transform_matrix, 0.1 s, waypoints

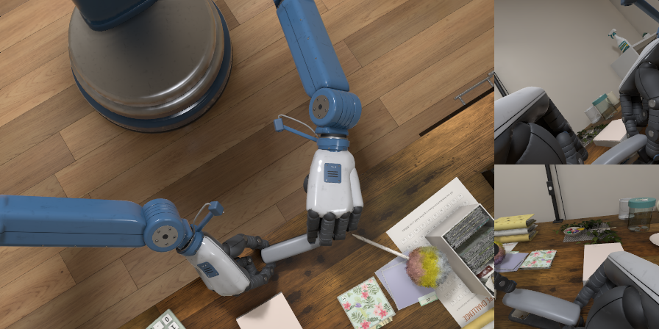R 865 -47 26, 16 64 -75, 97 -24 0, 10, tips 22 45 176, 22 88 178, 9 64 90, -14 60 80, -31 59 73. L 883 60 91, 56 -40 -72, -59 42 -69, 0, tips 30 -62 114, 25 -65 176, 8 -62 105, -14 -57 94, -31 -55 85. Camera 818 -57 1138, -14 8 -99, 53 85 -1
right matrix: 0.181 0.970 0.160 0.865 0.733 -0.242 0.636 -0.047 0.656 0.002 -0.755 0.026; gripper: 0.010; thumb: 0.022 0.045 0.176; index: 0.022 0.088 0.178; middle: 0.009 0.064 0.090; ring: -0.014 0.060 0.080; little: -0.031 0.059 0.073
left matrix: -0.580 -0.588 0.564 0.883 -0.815 0.416 -0.404 0.060 0.003 -0.694 -0.720 0.091; gripper: 0.000; thumb: 0.030 -0.062 0.114; index: 0.025 -0.065 0.176; middle: 0.008 -0.062 0.105; ring: -0.014 -0.057 0.094; little: -0.031 -0.055 0.085

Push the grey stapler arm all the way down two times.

right matrix: 0.181 0.971 0.159 0.865 0.729 -0.241 0.641 -0.048 0.660 0.000 -0.751 0.027; gripper: 0.000; thumb: 0.024 0.063 0.171; index: 0.024 0.070 0.172; middle: 0.009 0.064 0.089; ring: -0.015 0.061 0.080; little: -0.031 0.059 0.072
left matrix: -0.566 -0.597 0.568 0.884 -0.824 0.393 -0.408 0.058 0.020 -0.699 -0.714 0.079; thumb: 0.031 -0.063 0.114; index: 0.024 -0.067 0.177; ring: -0.014 -0.057 0.093; little: -0.032 -0.055 0.084
